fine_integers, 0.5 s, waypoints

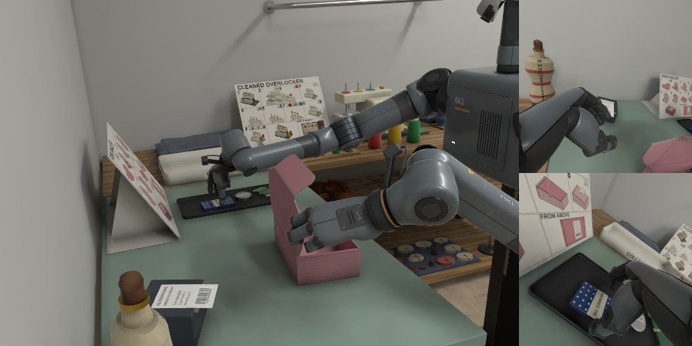R 725 -393 39, 10 -1 -99, 13 -99 2, 69, tips 17 4 124, 27 89 125, 6 90 125, -13 40 66. L 649 260 216, 11 -76 -64, -99 -10 -5, 30, tips 17 -24 124, 26 -70 125, 6 -70 125, -13 -40 66. Base. Camera 890 939 581, -21 -92 -33, -97 24 -5
72526,-39278,3880,31182,2038,1577,6948,1674,358,12382,2745,8935,12477,560,8976,12451,-1310,4016,6634,64949,25996,21633,17975,-16599,8924,2993,1711,-2355,12366,2561,-6991,12458,560,-7004,12459,-1310,-4009,6634,0,0,0

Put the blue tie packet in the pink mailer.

72552,-39184,2199,31166,2079,1642,6970,1684,311,12375,2705,8956,12475,560,8994,12452,-1324,4014,6633,64901,25981,21668,17969,-16610,8942,3018,1708,-2302,12376,2567,-6969,12477,560,-6981,12461,-1336,-4073,6565,-5,0,-6
